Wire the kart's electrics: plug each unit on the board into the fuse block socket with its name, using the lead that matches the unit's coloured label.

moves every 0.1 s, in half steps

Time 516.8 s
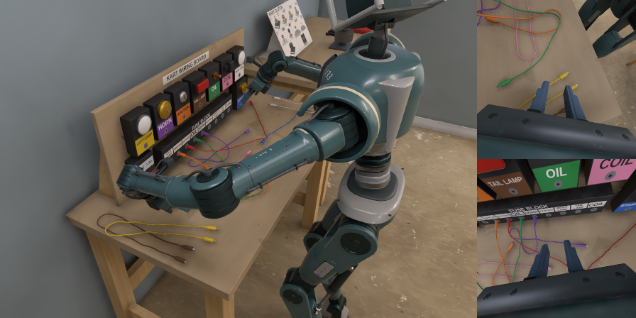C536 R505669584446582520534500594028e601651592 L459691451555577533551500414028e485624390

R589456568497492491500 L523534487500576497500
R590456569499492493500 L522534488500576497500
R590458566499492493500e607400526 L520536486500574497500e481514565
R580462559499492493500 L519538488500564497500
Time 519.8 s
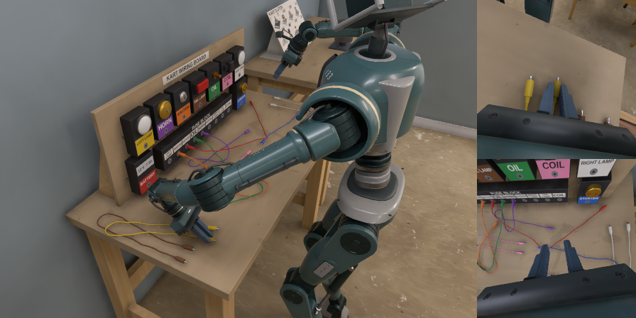C536 R535654605451586513524500597028e637604599 L475719444563575481471501404011e483637407

hold
hold
L500494494
L500484497499500499500
L498470504499496499500
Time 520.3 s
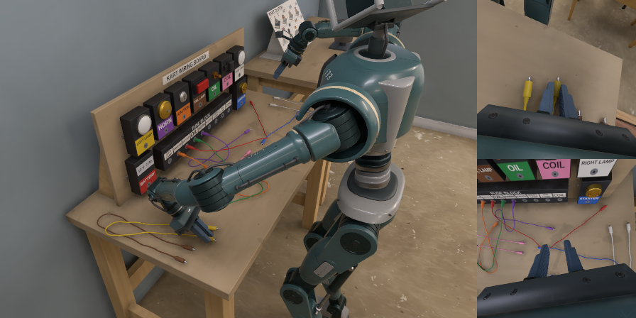C536 R535654605451586513524499597028e637604599 L475717443564575481471500404011e483636406

L498460513500488500500e495474486
L496458528500474500500
L493462542500458500500
L488472560500440500500
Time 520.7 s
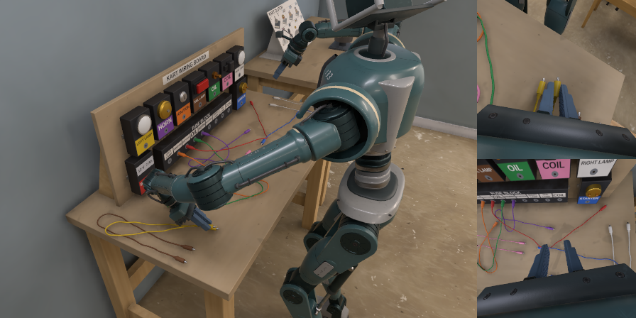C536 R535654605451586513524500597028e637604599 L474708450566575496494500400011e482632403

L485482572500428500500
L484490579500422500500
L481490579500420500500e511498473
L479490580500420500500e512494469
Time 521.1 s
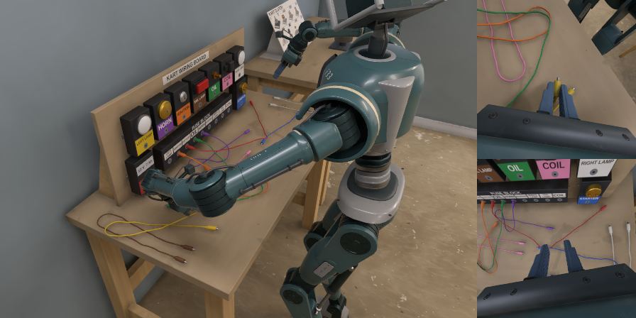C536 R535654605451586513524499597028e637604599 L471706466559575531548499412011e484632399

L476488577501420501500e512494466
L475490576501420501500e514494468
L474490574500420500500e512490472
L474494571500420500500
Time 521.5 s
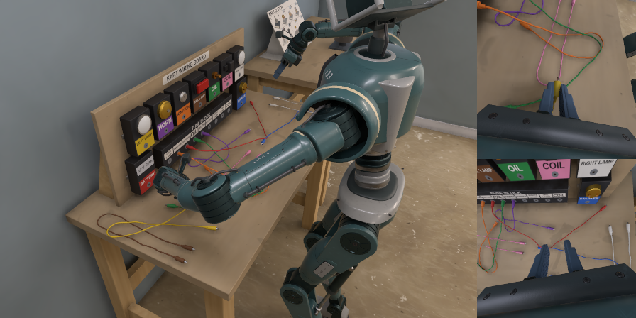C536 R535654605451586513524499597028e637604599 L466703482532574559588499452011e486631393

L474496569499422501500
L476496556499434501500e491482505
L480496543501450501500e484474515
L483498535501456501500
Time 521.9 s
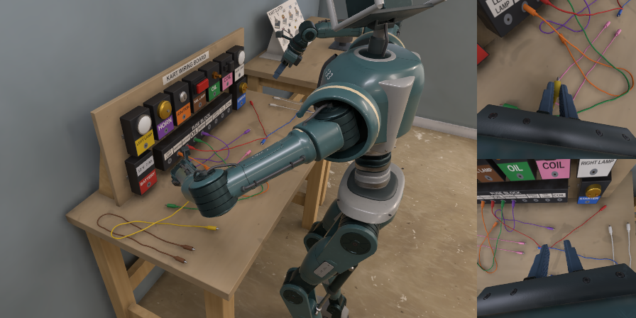C536 R535654605451586513524499597028e637604599 L462703493504574567600500494011e484628394

L485500534500458500500
L486498532500460500500e488494522
L486500529500464500500e500522514
L489500529500464500500e510548510
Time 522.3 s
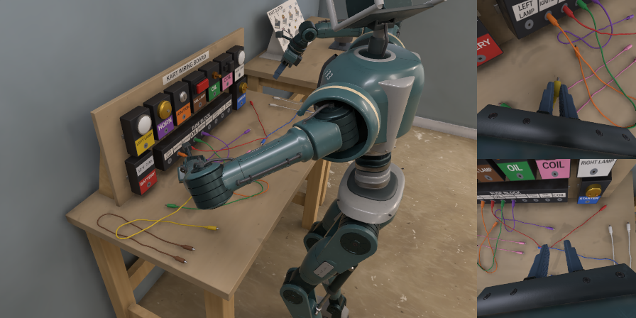C536 R535654605451586513524500597028e637604599 L460702500486574566598500521011e482626398

L486500529500462500500e517562509
L482500536500450500500e519574523
L476500547500432503500e517580553
L470496556500422503500
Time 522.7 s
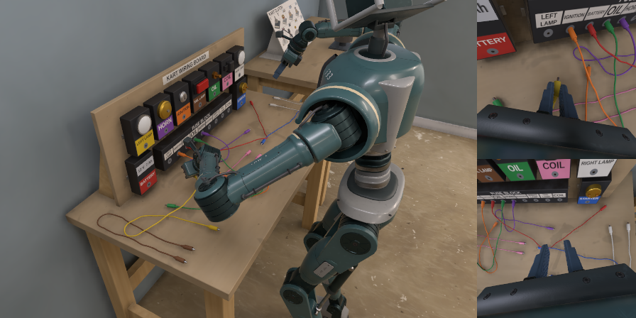C536 R535654605451586513524499597028e637604599 L456702508462574555582500557011e486641404

L470496556501422504500
L466502551501434501500
L462508547501450501500
L458510537499470501500
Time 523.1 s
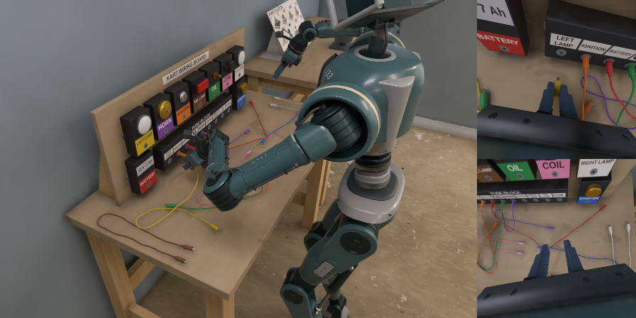C536 R535654605451586513524499597028e637604599 L449703519442574535551499586011e488652423

L458510528499486501500
L465508519
L476504512
L487500507500500500500
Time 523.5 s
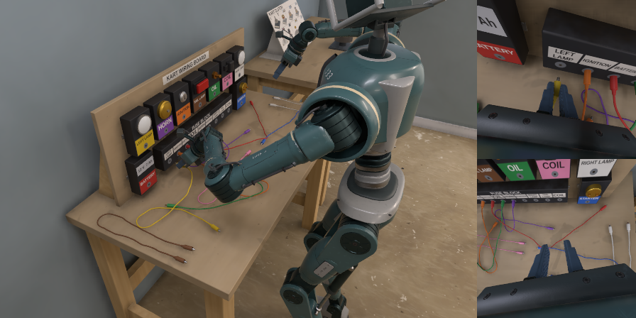C536 R535654605451586513524499597028e637604599 L442705523441574533548500588011e489652431

hold
hold
L496498501
L491498503
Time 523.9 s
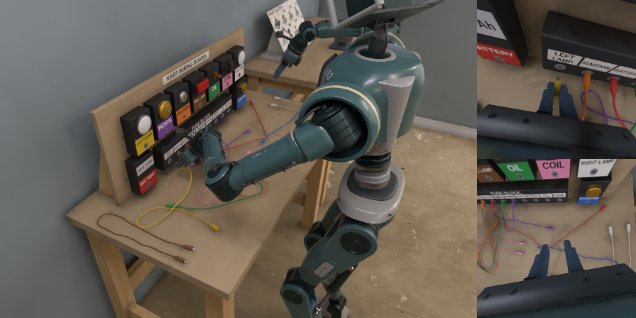C536 R535654605451586513524499597028e637604599 L441704523441574532548500588011e489652432

L487496507
L486496508
L483498508499498499500
L483500508e494490514
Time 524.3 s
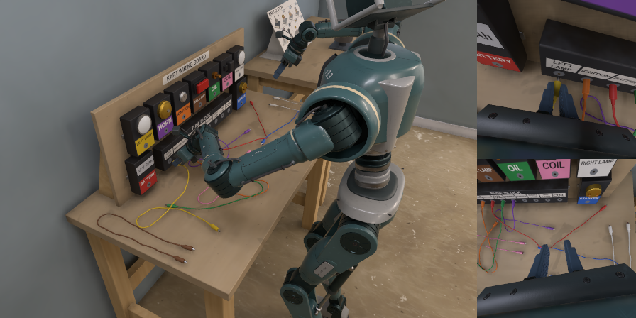C536 R535654605451586513524499597028e637604599 L438704525441574532547500588011e488651435

L481498509500500500500e494490514
L483498508e495492513
L484500509
R500500500 L480500511
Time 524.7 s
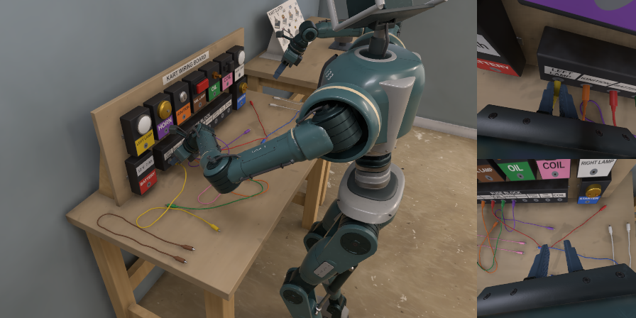C536 R535654605451586513524499597028e637604599 L436704526442575531547500588011e487649437

L478500512
L477500511
hold
hold
hold
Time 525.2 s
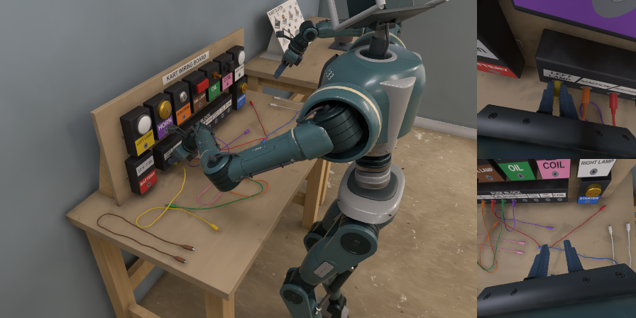C536 R535654605451586513524499597028e637604599 L435704527442575531547500588011e487649439

L494498503
L503498497
L506498497
hold
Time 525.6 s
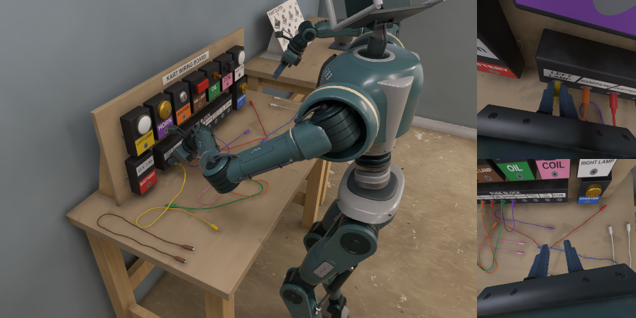C536 R535654605451586513524500597028e637604599 L435704526441574532548500588011e487649437

hold
hold
L504498499500500500517
hold
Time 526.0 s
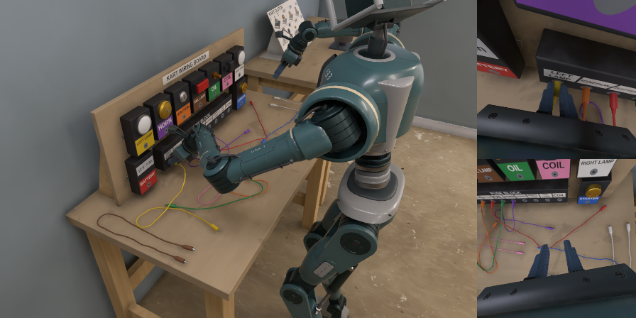C536 R535654605451586513524499597028e637604599 L435704526441574532548500588017e487649437

hold
hold
hold
L506496497
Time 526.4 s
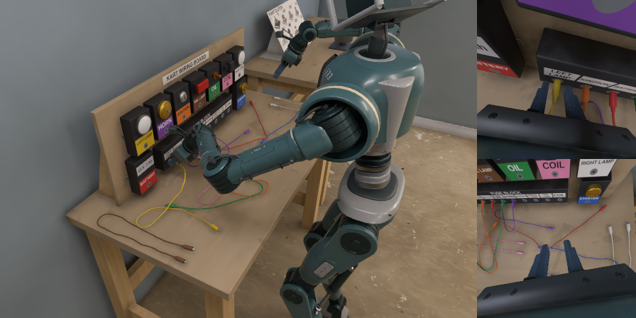C536 R535654605451586513524499597028e637604599 L436704526441574532548500588028e487649437

L511488495
L523480492500504500500
L537476493500510500500
L558478497500522500500
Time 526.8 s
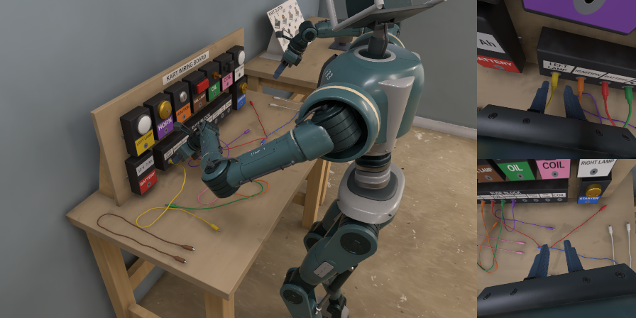C536 R535654605451586513524500597028e637604599 L442699525443574535552500585028e487649433

L576484502500534500500e494494456
L593498508500546500500e496494455
L601514514499554499500
L593530517499550499500
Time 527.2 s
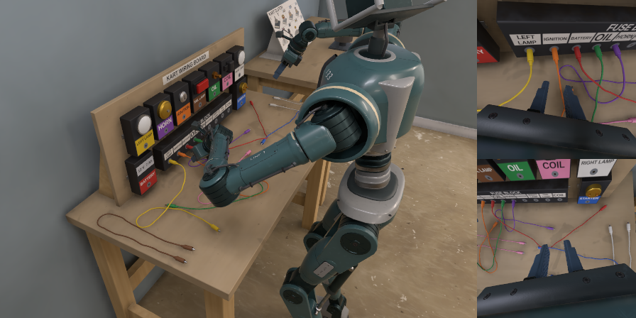C536 R535654605451586513524500597028e637604599 L461700526457574552577500563028e486649424

L569538518501540499500
L542542515501526499500
L519540512500514500500
L505530509500506500500
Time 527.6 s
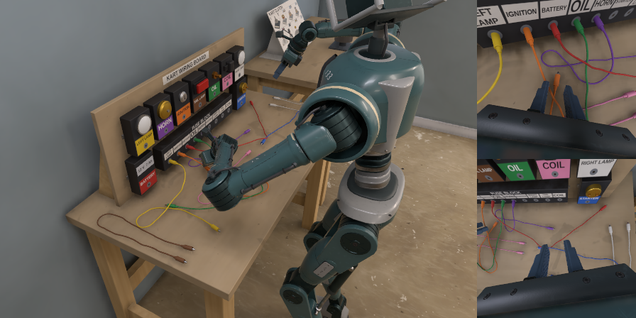C536 R535654605451586513524499597028e637604599 L469708529466574558587500550028e488651423

L500520506
L499510501
hold
hold
hold
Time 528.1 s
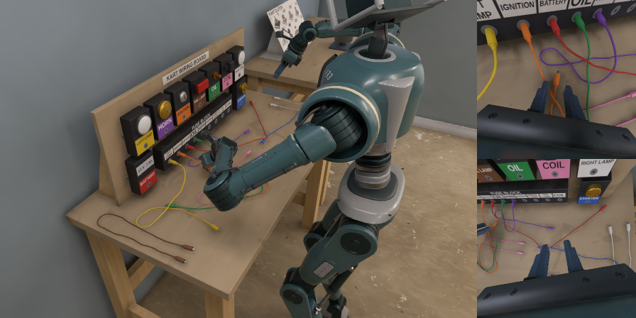C536 R535654605451586513524499597028e637604599 L469710529467574558587500549028e488652424

L497492506500500500495
L494488511
L486490526
L481498535
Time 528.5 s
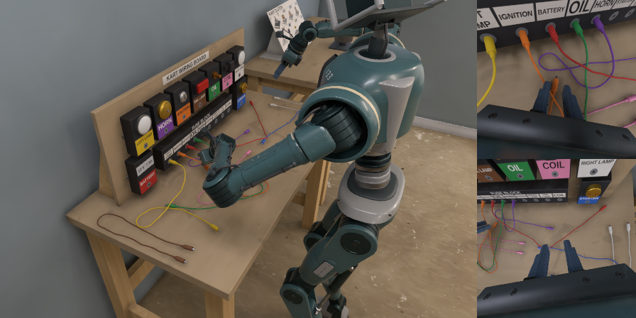C536 R535654605451586513524499597028e637604599 L467708533467574559587500549023e488651426

L482512531
L490528518499498499500e503502527
L497538506
L500538500500500500500
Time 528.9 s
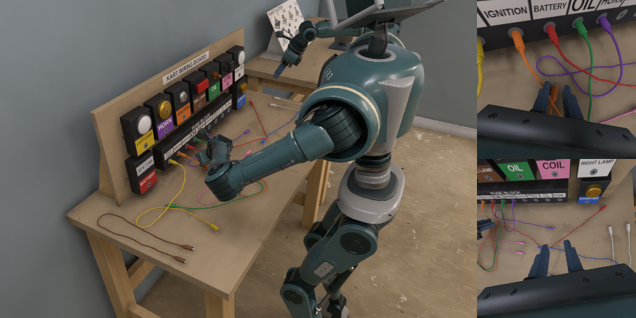C536 R535654605451586513524499597028e637604599 L465714536467575558586500550024e489652432

L504534496
L506522497
L506514497
hold
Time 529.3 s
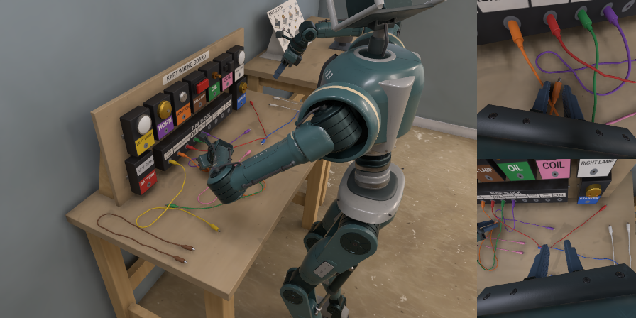C536 R535654605451586513524499597028e637604599 L465717536466574558587500550024e490654433

hold
L506506497499500499476
hold
hold
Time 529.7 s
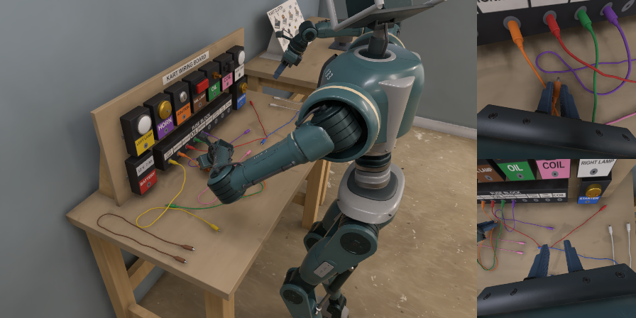C536 R535654605451586513524499597028e637604599 L465717536466574558587501550013e490654432

hold
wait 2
L504500499
L504488499
L503468500500498497500
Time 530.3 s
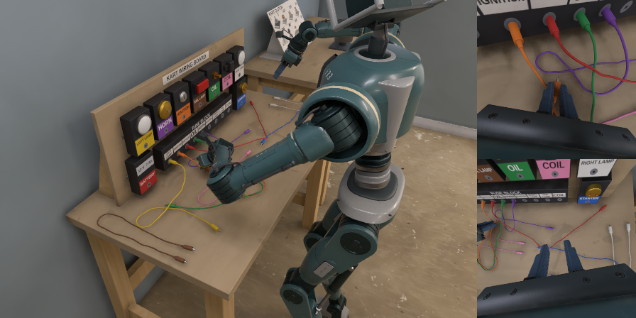C536 R535654605451586513524500597028e637604599 L466715536466574558587500550012e490654432

L501448501500496497500
L498426507500488500500
L498408510500480500500e483474511
L500396514500470500500e484472526
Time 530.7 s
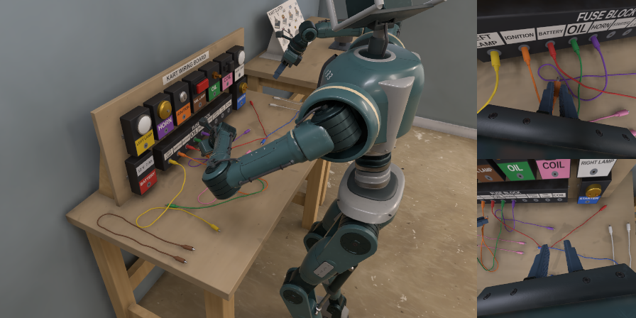C536 R535654605451586513524499597028e637604599 L466699537461574554581500559012e487650432

L498390518500464500500e487472542
L498392524500456500500e495474562
L494400525500452500500e499472575
L484420529500456500500
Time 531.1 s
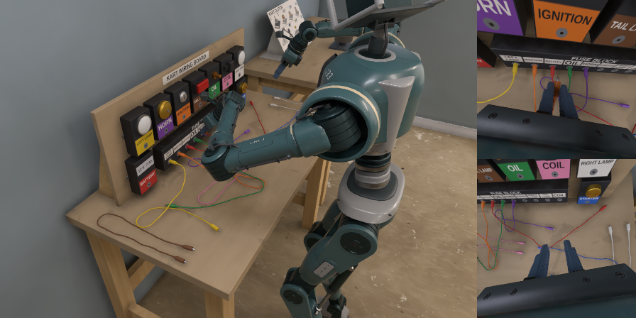C536 R535654605451586513524499597028e637604599 L465677542447575540559499581012e486644443

L471444530500464500500
L464468529500478500500
L464484523
L470496515500498500500
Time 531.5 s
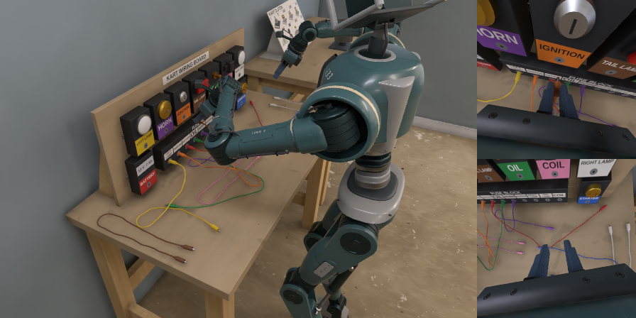C536 R535654605451586513524499597028e637604599 L458672548442575532547499588012e487639455

L481500509
L491500505
hold
L500500500
hold
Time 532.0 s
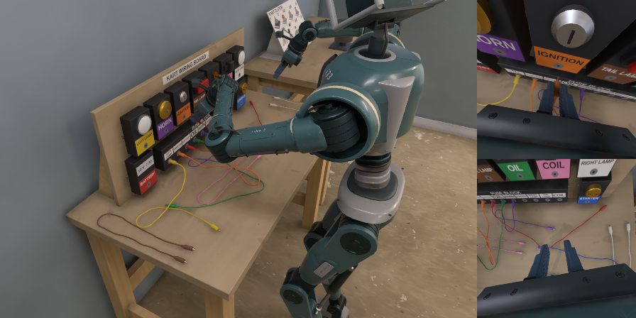C536 R535654605451586513524499597028e637604599 L456671549442575532547499588012e487639456

hold
hold
L496500498496500496500
L492498500493502490500
L486494502492502486500
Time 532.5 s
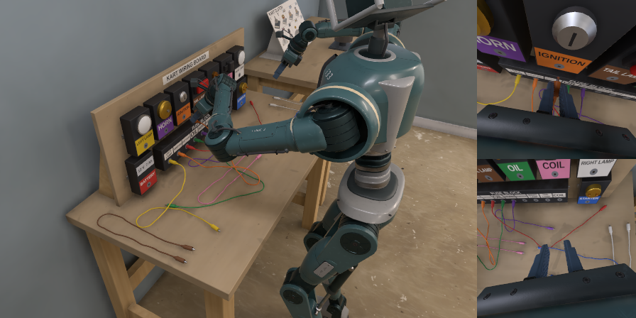C536 R535654605451586513524499597028e637604599 L455671548445578530548500588012e487638457

L484492504491504484500
L484494504493502487500
L489498502
L494498503499500499500
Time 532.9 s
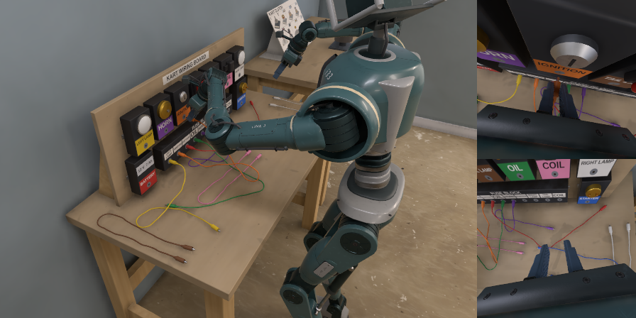C536 R535654605451586513524499597028e637604599 L452671549452583527549500587012e488635460

hold
hold
hold
L497502500
L493502501
